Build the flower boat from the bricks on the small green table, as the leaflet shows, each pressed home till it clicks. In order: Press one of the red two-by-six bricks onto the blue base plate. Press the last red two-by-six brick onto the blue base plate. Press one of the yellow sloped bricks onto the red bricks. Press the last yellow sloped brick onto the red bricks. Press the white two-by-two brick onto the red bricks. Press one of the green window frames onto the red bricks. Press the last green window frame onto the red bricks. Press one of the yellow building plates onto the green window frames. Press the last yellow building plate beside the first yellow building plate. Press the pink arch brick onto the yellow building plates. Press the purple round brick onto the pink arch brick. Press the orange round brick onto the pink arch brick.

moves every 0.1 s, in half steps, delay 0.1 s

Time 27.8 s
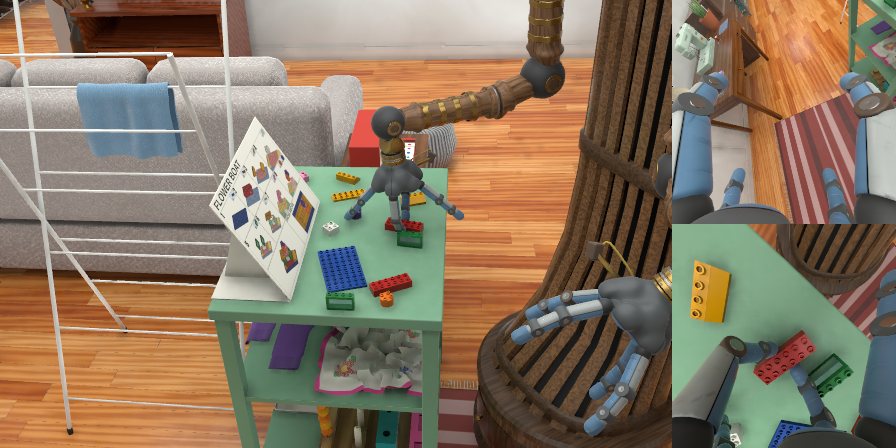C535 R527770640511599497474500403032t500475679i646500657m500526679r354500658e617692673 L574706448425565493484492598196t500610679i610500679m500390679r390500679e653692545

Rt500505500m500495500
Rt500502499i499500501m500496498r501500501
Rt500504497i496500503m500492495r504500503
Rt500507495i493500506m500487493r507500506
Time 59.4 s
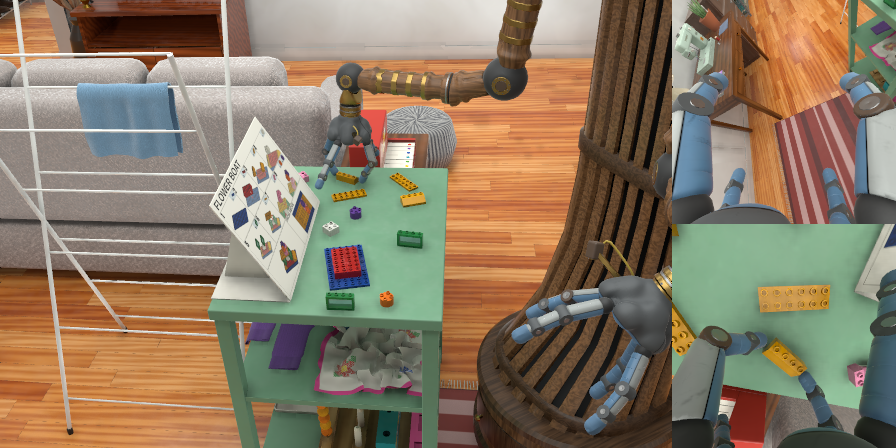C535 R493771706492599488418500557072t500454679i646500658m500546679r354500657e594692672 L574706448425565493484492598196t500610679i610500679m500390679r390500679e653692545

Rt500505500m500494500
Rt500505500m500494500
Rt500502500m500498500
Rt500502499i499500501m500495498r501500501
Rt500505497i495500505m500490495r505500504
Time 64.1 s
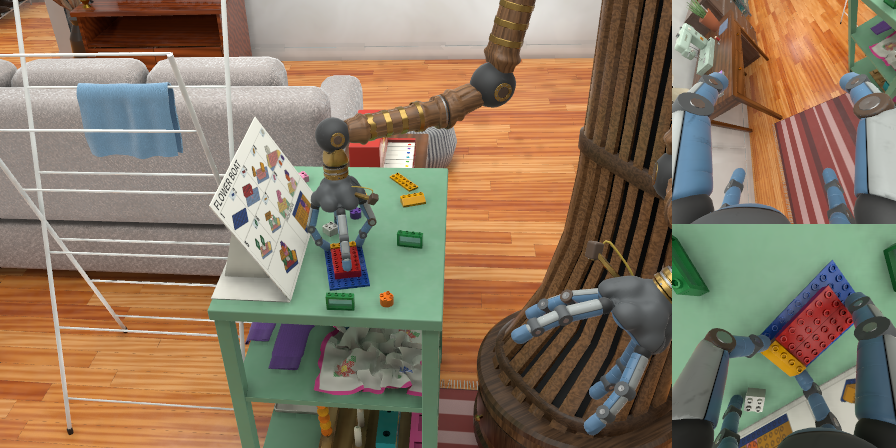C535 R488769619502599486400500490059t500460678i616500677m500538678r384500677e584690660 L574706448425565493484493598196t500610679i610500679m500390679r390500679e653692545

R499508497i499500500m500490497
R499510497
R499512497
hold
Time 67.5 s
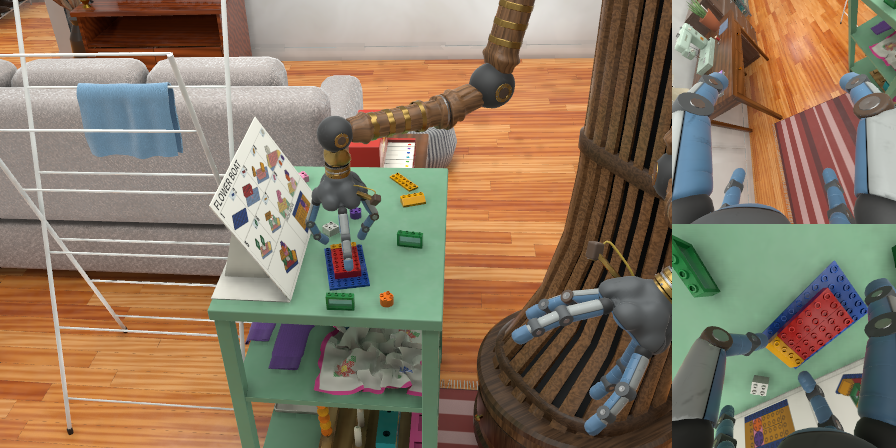C535 R488763619500600499400500491070t500455678i636500665m500545678r363499665e583689658 L574706448425565493484492598196t500610679i610500679m500390679r390500679e653692545

Rt500512500m500488500
Rt500512500i503500498m500488500
Rt500512500m500488500
Rt500512500m500488500
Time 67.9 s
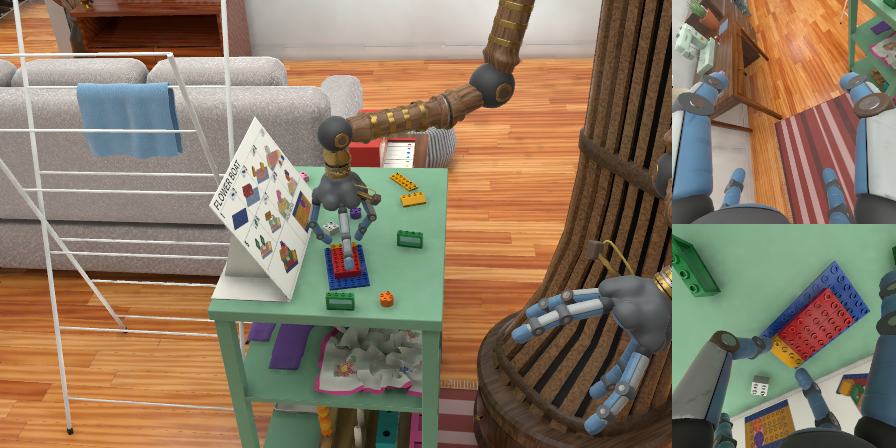C535 R489763619500600499400500491050t500466679i646500657m500535679r355500659e583689658 L574706448425565493484492598196t500610679i610500679m500390679r390500679e653692545

Rt500512500m500488500
Rt500511500m500487500
Rt500506500m500494500
Rt500504499m500494499
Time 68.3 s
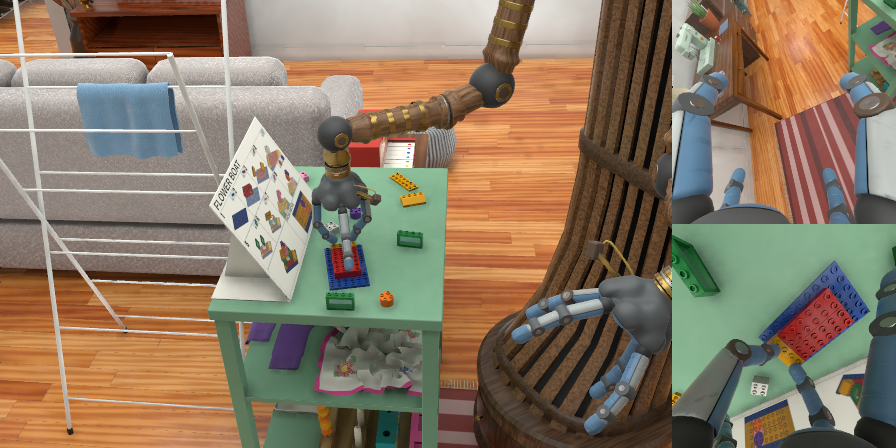C535 R489763619500600499400500490022t500480679i646500657m500522680r355500659e583689658 L574706448425565493484493598196t500610679i610500679m500390679r390500679e653692545

R499506497t500504498i499500501m500494497r500500499
R499514497t500501500i499500500m500497500r499500498
R499522497i500500499r497500498
R499522497i501500499m500502502
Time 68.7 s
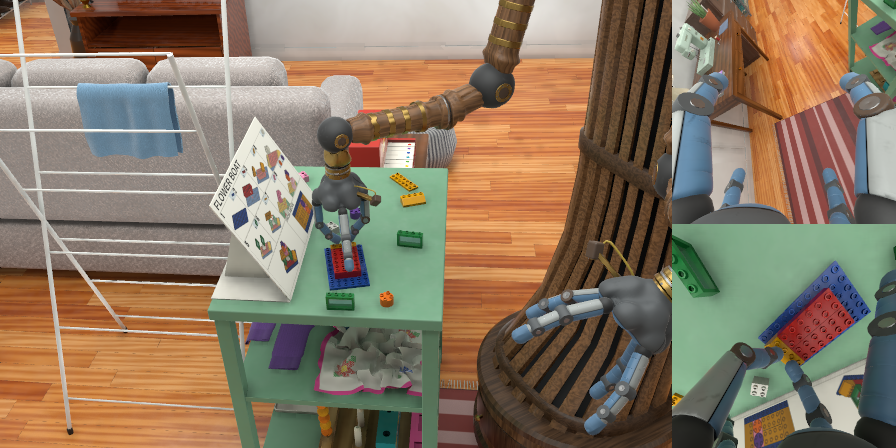C535 R488764619500600499400500491009t500485678i645500658m500514677r358500661e583689658 L574706448425565493484492598196t500610679i610500679m500390679r390500679e653692545

R503526499m500505503
R504530500m500507504r498500499
R505532499m500508505
R505536499m500509506
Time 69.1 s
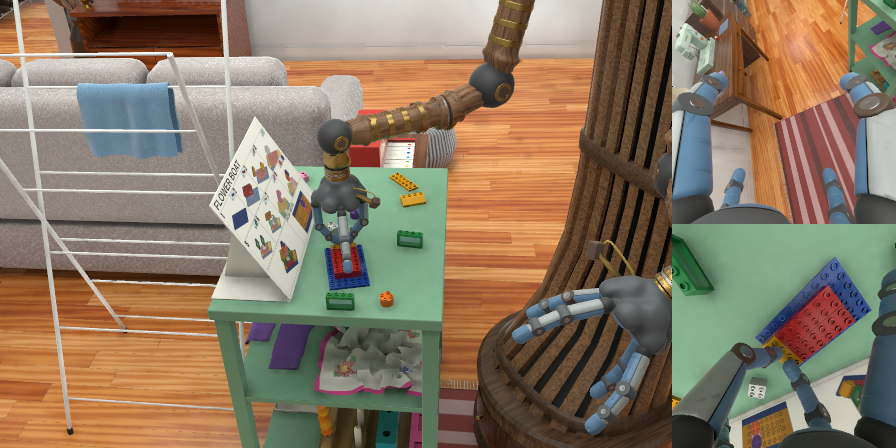C535 R488765619499600499400499491007t500484679i647500657m500511675r353500657e582689658 L574706448425565493484492598196t500610679i610500679m500390679r390500679e653691545

R505540499m500511506
R505542499t500499500m500512507
Rm500513508
Rm500514509
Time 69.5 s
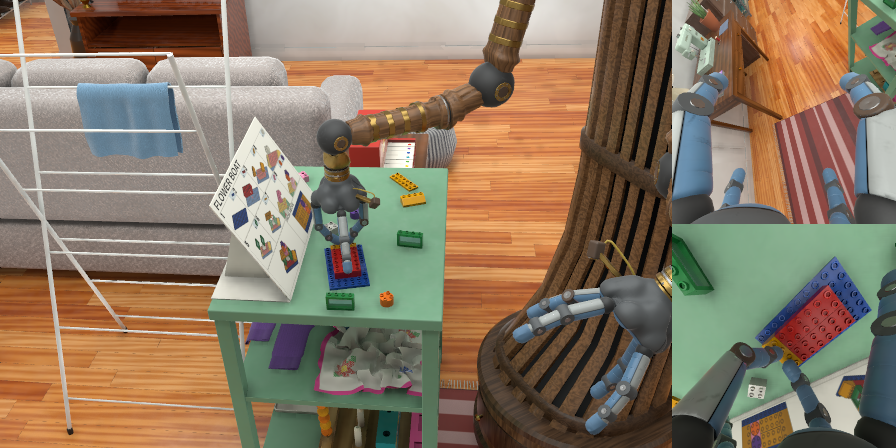C535 R488765619500600499400499491007t500484678i646500657m500510675r355500658e581689657 L574706448424565493484492598196t500610679i610500679m500390679r390500679e653691545

Rt500502499i499500501m500507504
Rt500505498i495500504m500501501r502500502
Rt500508496i493500506m500497498r507500506
R507536500r508500507
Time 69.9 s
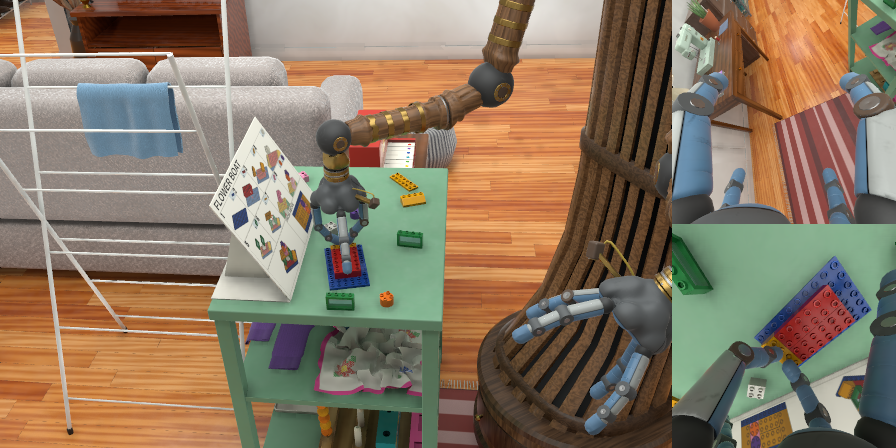C535 R487766619500600499400500491005t500485677i645500658m500509674r355500659e581689657 L574706448425565493484492598196t500610679i610500679m500390679r390500679e653692545

R500520500t500499501i498500502m500503502r504500503
R498508499t500493504i503500497m500509505r497500497
R503506499t500490505i506500495m500512507r495500496
R508508498t500490505m500513507
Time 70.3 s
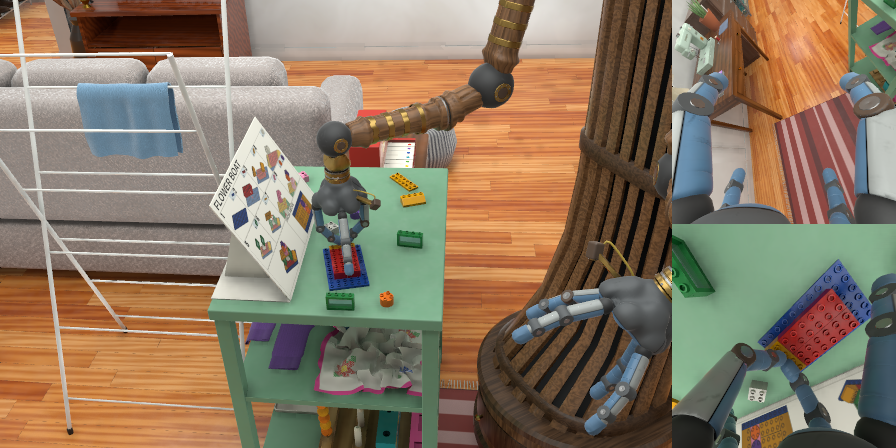C535 R488767619501600499400501490000t500490674i641500662m500507672r363500666e582689657 L574706448425565493484492598196t500610679i610500679m500390679r390500679e653692545

R514508497t500489505m500514507
R516510496t500487506m500516508r495500496
R511510497t500486507m499517508r496500496
R507512497t500484508m499518509
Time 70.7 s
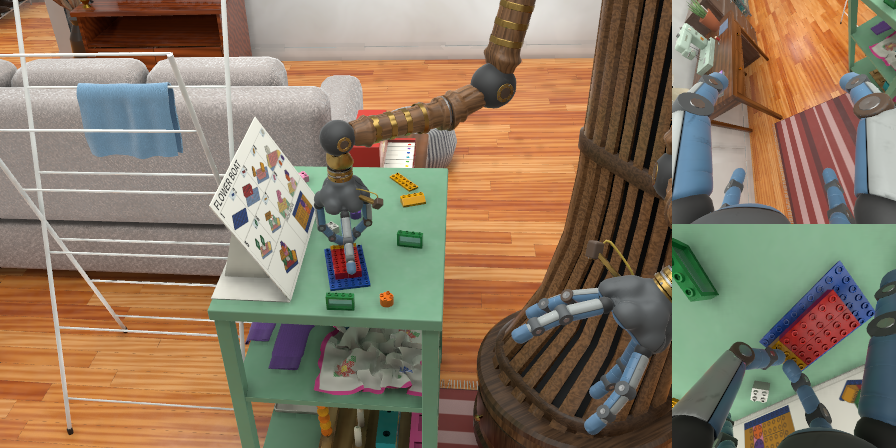C535 R490766619500600499400500491003t500489674i646500657m500511674r358500661e584690658 L574706448425565493484493598196t500610679i610500679m500390679r390500679e653692545

Rt500483508m499518509r496500496
Rt500482508m500519509r497500497
Rt500490505m501512505
R501516498t500489504m501514504
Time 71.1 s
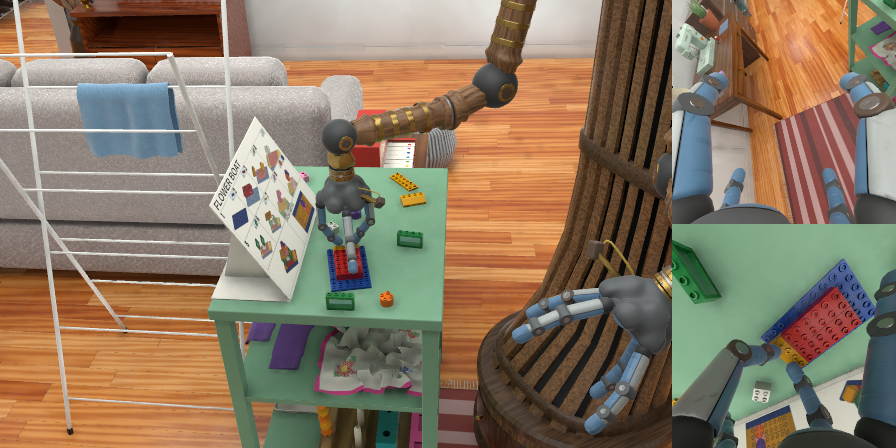C535 R491765618500600499400500491020t500480679i646500658m499519679r358500661e584690658 L574706448425565493484492598196t500610679i610500679m500390679r390500679e653692545

R501512498t500488504m501514504r497500497
R501506498t500488503
R501498498m500511503r497500497
R503490499t500500499m500510502r497500497
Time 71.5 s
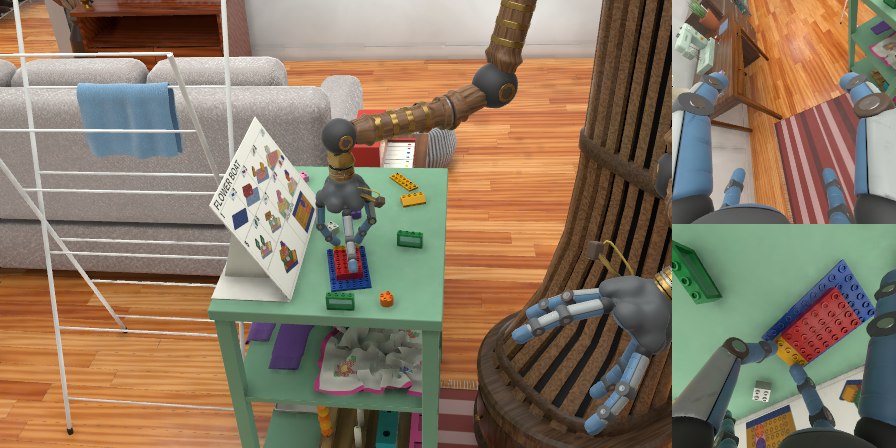C535 R491765619500600499400500491036t500470682i646500658m500526680r360500663e585690658 L574706448425565493484492598196t500610679i610500679m500390679r390500679e653692545

R509484508502498501500t500500497m500510499r497500497
R520486521t500496497m500505497r493500494
R536490540504496500500t500489498m500507497
R551494559506492501500t500486499m500509498
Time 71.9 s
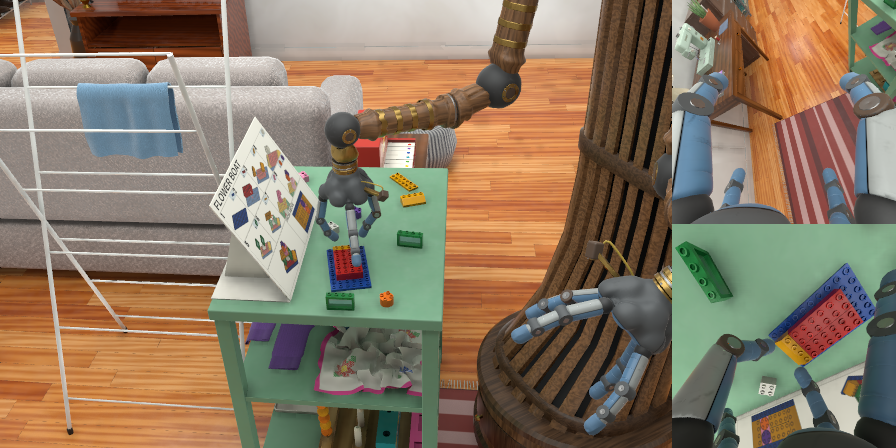C535 R493762621500600499401500490050t500468680i646500658m500537681r361500664e588691660 L574706448425565493484492598196t500610679i610500679m500390679r390500679e653692545

R558498570506490501500
R563500573507490500500
R563500573507492500500
R563500573507492500500
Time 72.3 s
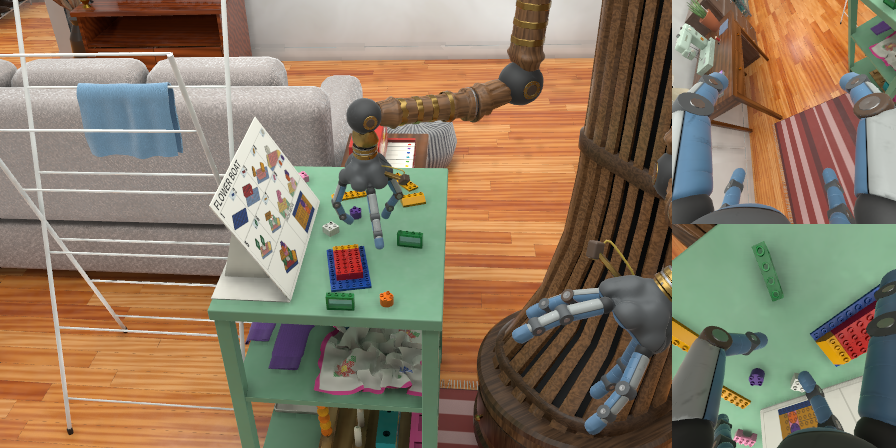C535 R506760636498600503402499482071t500454679i646500657m500545679r354500658e604693667 L574706448425565493484492598196t500610679i610500679m500390679r390500679e653692545

R563500573507490500500
R563500573507490500500
R563500573507492500500
R563500570507492500500
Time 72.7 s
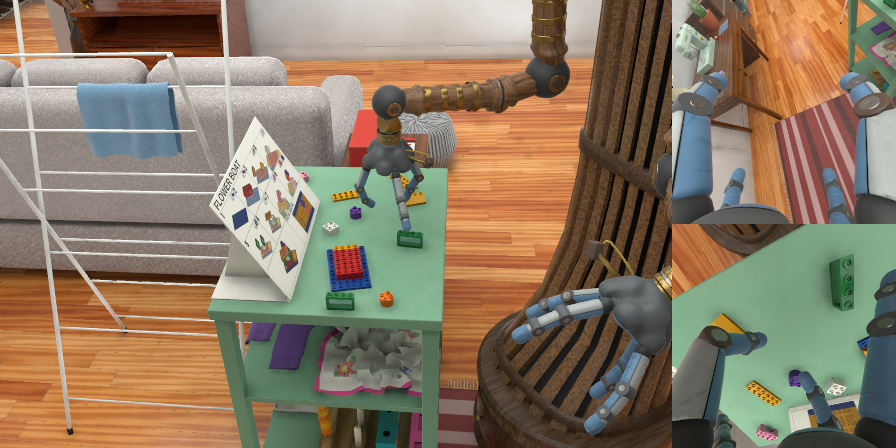C535 R521759654497600507403499475072t500454679i646500657m500546679r354500657e622692673 L574706448425565493484492598196t500610679i610500679m500390679r390500679e653692545

R556500562507492500500
R545502550506494501500
R531510535504496500500
R518516520
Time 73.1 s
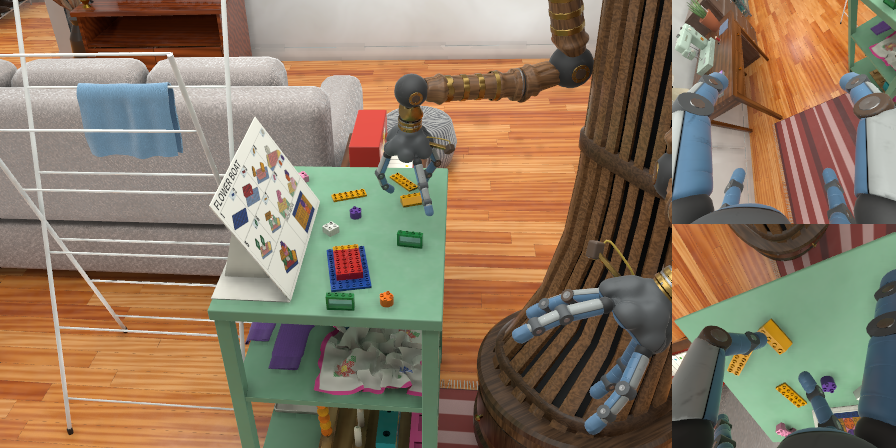C535 R533758668496599511405499469072t500454679i646500658m500546679r354500657e637688679 L574706448425565493484492598196t500610679i610500679m500390679r390500679e653692545

R508518507503498499500
R500516500
R499512497
hold
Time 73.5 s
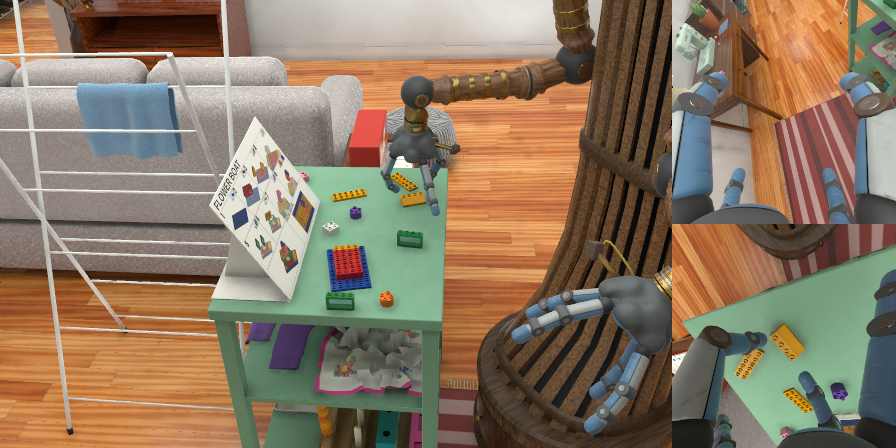C535 R536761671496599513405500468072t500454679i646500658m500546679r354500657e639688680 L574706448425565493484492598196t500610679i610500679m500390679r390500679e653692545

hold
hold
R502522497
R505542496
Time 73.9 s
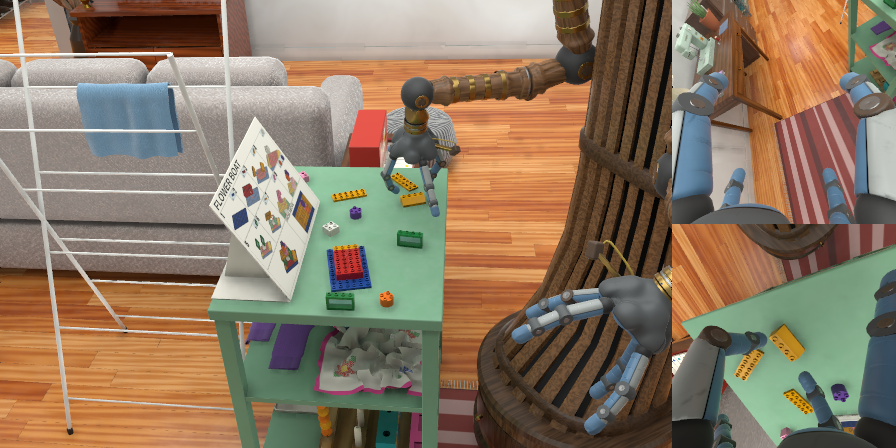C535 R536762671496599513405500468072t500454679i646500657m500546679r354500657e639688680 L574706448425565493484492598196t500610679i610500679m500390679r390500679e653692545

R504544498
R501534498
R499520497
hold
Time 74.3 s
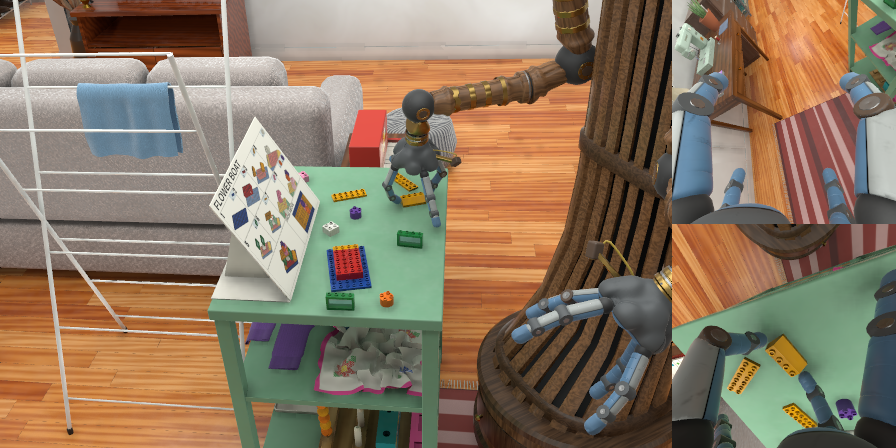C535 R537770671496599513405500468072t500454679i646500658m500546679r354500657e639688680 L574706448425565493484492598196t500610679i610500679m500390679r390500679e653692545

hold
Rt500502500m500498500
Rt500504500m500495500
Rt500504500
Rt500504500m500495500
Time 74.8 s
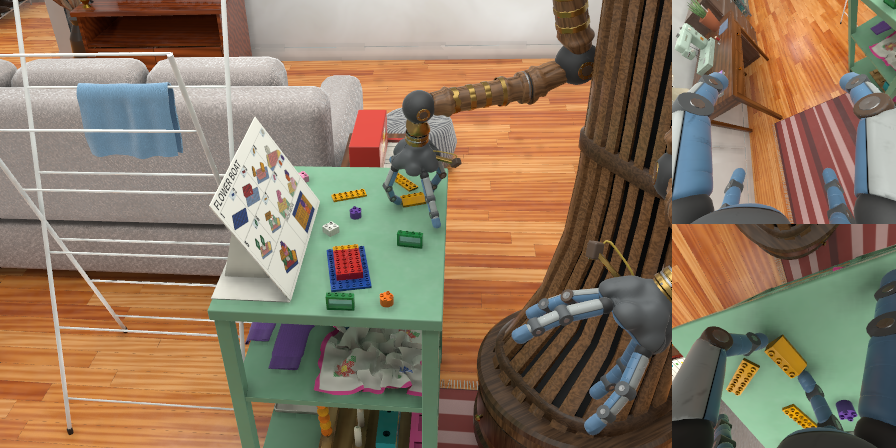C535 R537770671496599513405500468067t500457679i646500658m500543679r354500657e639688680 L574706448425565493484492598196t500610679i610500679m500390679r390500679e653692545

Rt500504500m500495500
Rt500504500m500495500
Rt500501499m500498499
Rt500504498i498500502m500493497r502500502
Rt500507497i493500506m500489495r507500506
Rt500508497i490500508r510500508
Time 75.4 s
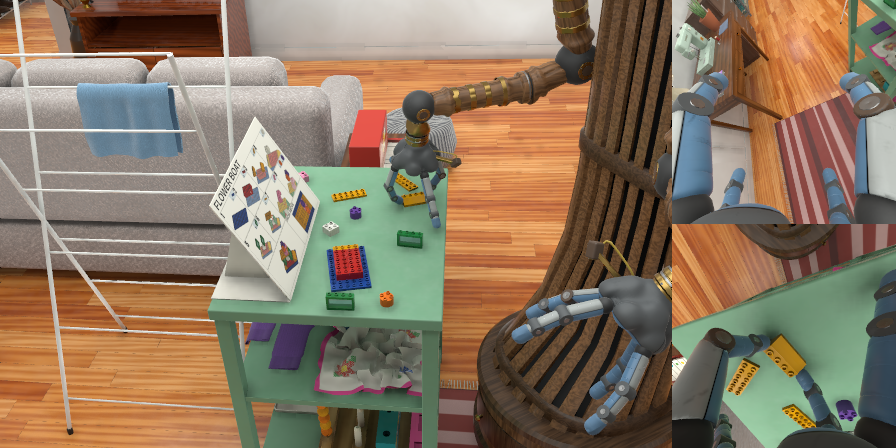C535 R537770671496599513405500468061t500459678i645500658m500539678r355500658e639688680 L574706448425565493484492598196t500610679i610500679m500390679r390500679e653692545

R499500497i491500507m500489496r509500507
R499482497i492500506r508500506
R497464493i492500506r508500506
R486452473500502500500i492500505r508500505
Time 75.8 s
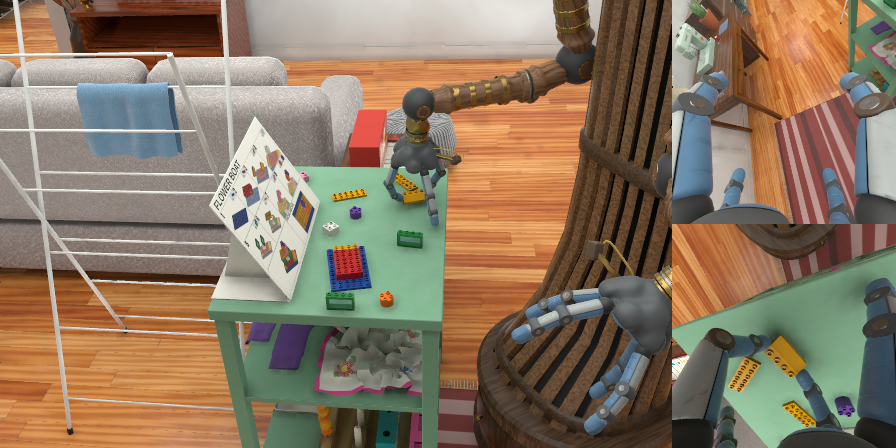C535 R537767671496599513405500468059t500460678i634500667m500539678r365500667e640687680 L574706448425565493484493598196t500610679i610500679m500390679r390500679e653692545

R474448450i492500505r508500505
R462460428501504498500
R455478415501504498500i494500504r507500504
R451490410
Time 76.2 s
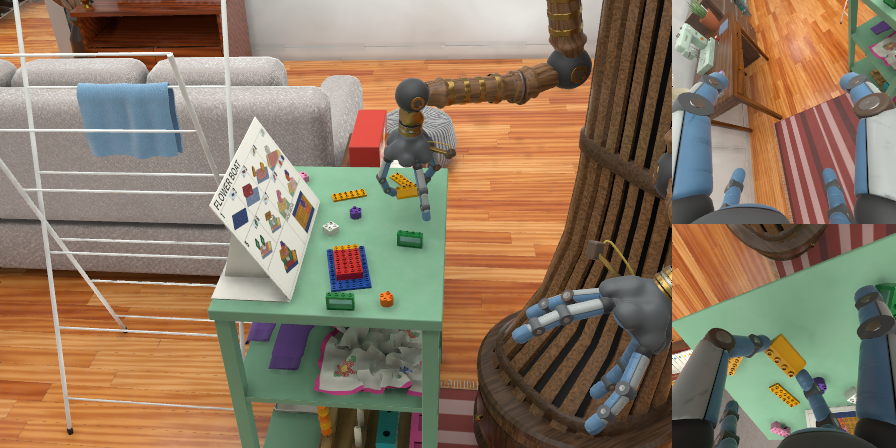C535 R530757659496599513405500470059t500460678i626500672m500539678r374500672e634689678 L574706448425565493484493598196t500610679i610500679m500390679r390500679e653692545

R452496408500504500500
R452496408i500500499r503500501
R452498408498502499500
R453500407498502499500i501500499r503500501
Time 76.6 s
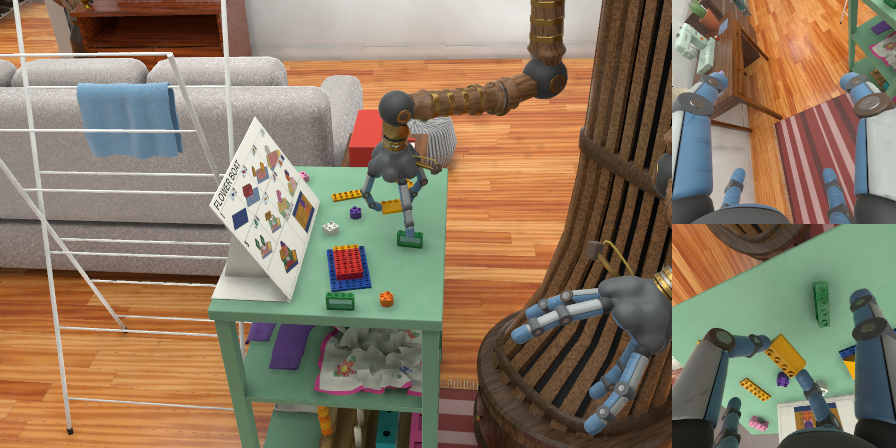C535 R520755639496599513404500472059t500460678i622500675m500539678r380500675e618692672 L574706448425565493484493598196t500610679i610500679m500390679r390500679e653692545

R453500407498502499500i496500502m499490497r504500502
R452498408498504499500
R452498408
R452500408499502502500
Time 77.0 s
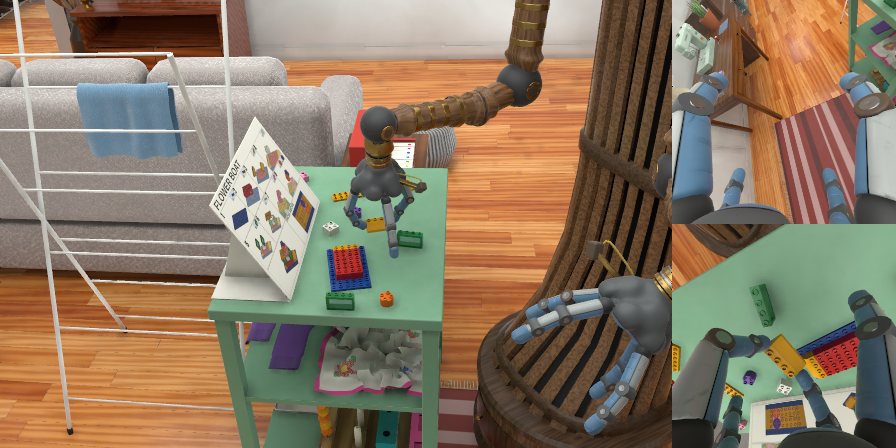C535 R509755619497599513403501475060t500460678i619500676m500539678r384500677e600692663 L574706448425565493484493598196t500610679i610500679m500390679r390500679e653692545

R452500408499502502500i498500501
R454502409498502499500
R454504409498502499500
R458510419497502501500
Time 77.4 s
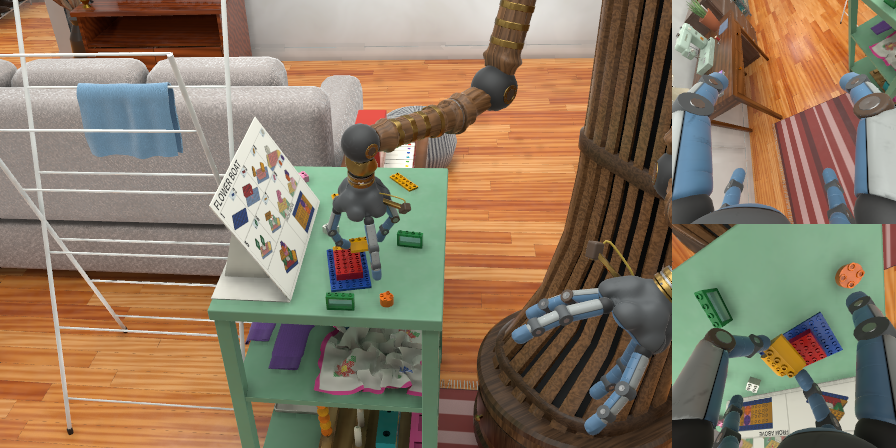C535 R499755599498599514403501477060t500460678i617500677m500539678r384500677e583689653 L574706448425565493484493598196t500610679i610500679m500390679r390500679e653692545

R465516434497502501500
R479524457
R488530477
R495528490
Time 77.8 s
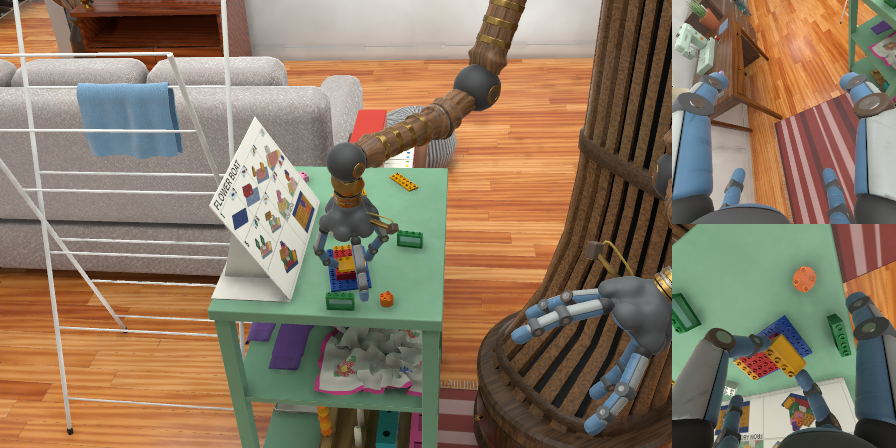C535 R493758587498599514402501478060t500460678i617500677m500539678r384500677e572684644 L574706448425565493484493598196t500610679i610500679m500390679r390500679e654692546

R498522496
R499516497499500502500
R499510497
hold
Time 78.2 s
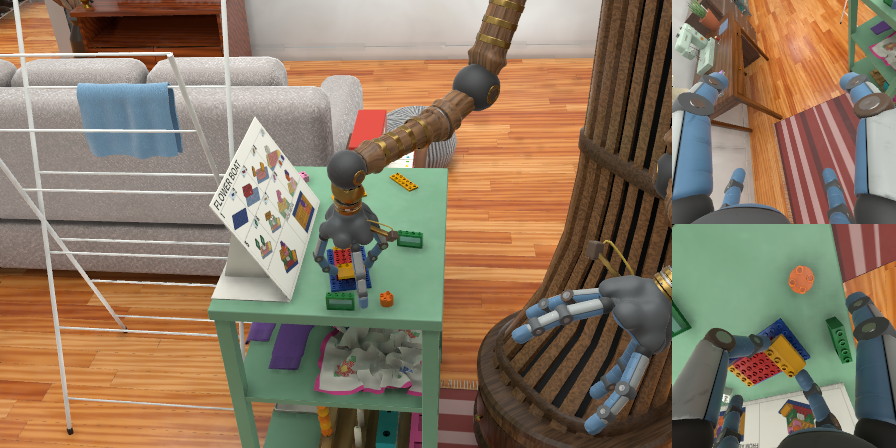C535 R493762586497599513402500478060t500460678i617500677m500539678r384500677e571683643 L574706448425565493484493598196t500610679i610500679m500390679r390500679e654692546

Ri499500500m501489496
hold
hold
R495508492500502500500
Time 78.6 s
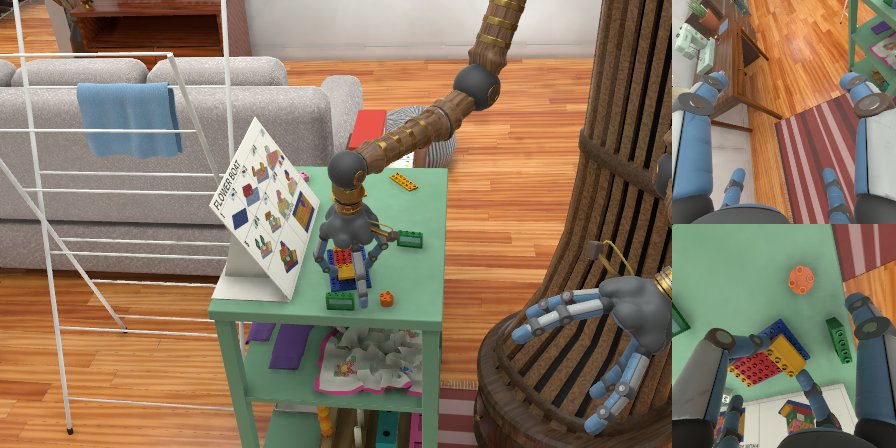C535 R493762586497599513402500478059t500460678i616500677m501539678r384500677e571684643 L574706448425565493484492598196t500610679i610500679m500390679r390500679e654692546

R493512489500504500500
R493520491500504500500
R496524495
R498522499
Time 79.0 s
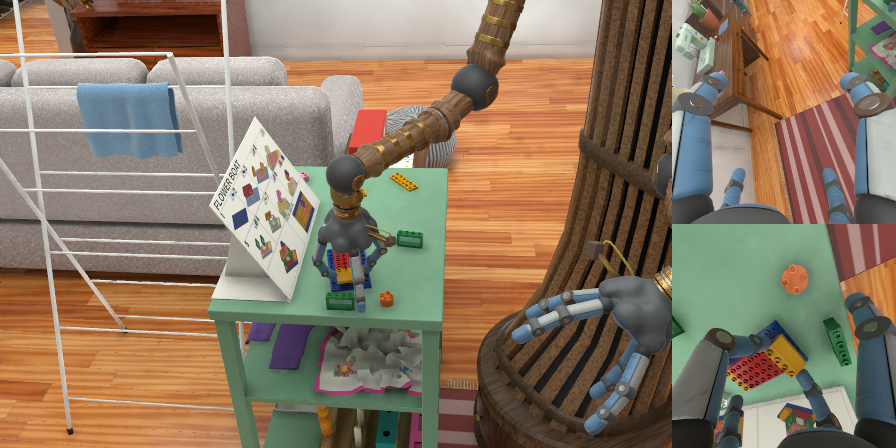C535 R492765585497599513402500480059t500460678i616500677m501539678r384500677e570683642 L574706448425565493484492598196t500610679i610500679m500390679r390500679e654692546

R499520502
R499516502
R498512499
R498510496
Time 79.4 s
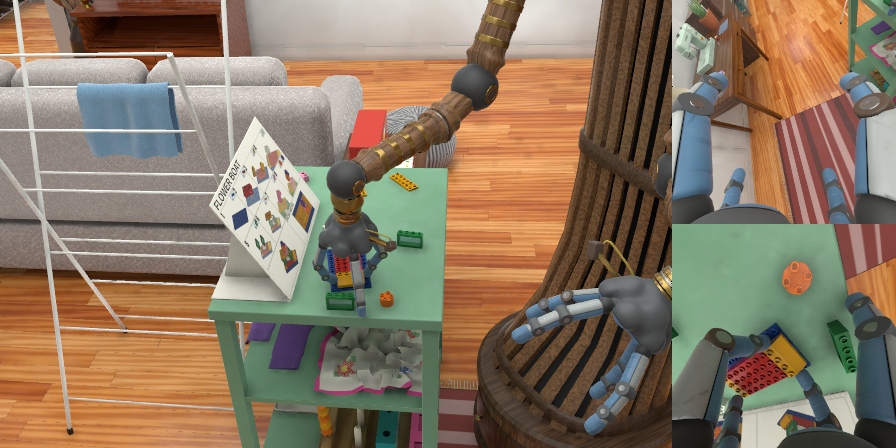C535 R492768586497599513402500480059t500460678i616500677m501539678r384500677e570683642 L574706448425565493484493598196t500610679i610500679m500390679r390500679e654692546

R498508496
R498508496
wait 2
Rt500514495i503500498m500481493r496500498
R498508496t500523490i504500498m500469485
R498512496t500526488i502500499m500466482r498500499
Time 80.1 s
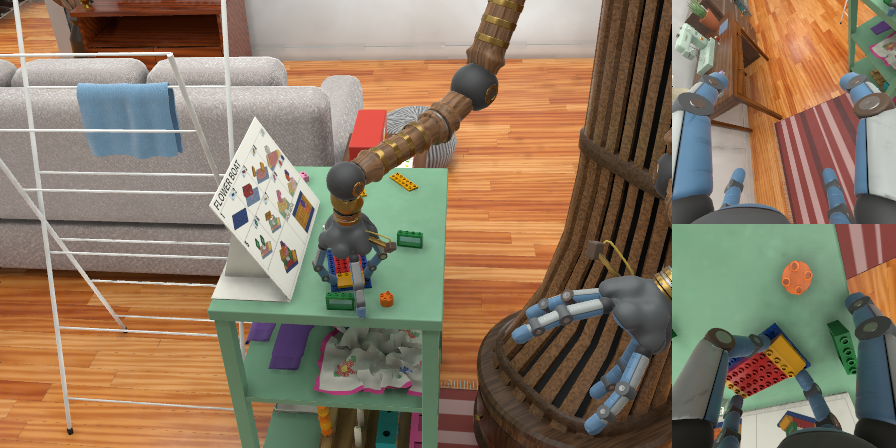C535 R492768586497599513402500480059t500460678i617500677m500538678r384500677e569683642 L574706448425565493484493598196t500610679i610500679m500390679r390500679e654692546

R498516496i499500501m500466482r501500500
R499520497i497500501r502500501
R499524497i497500501m501467483r502500501
R499528497m501467484
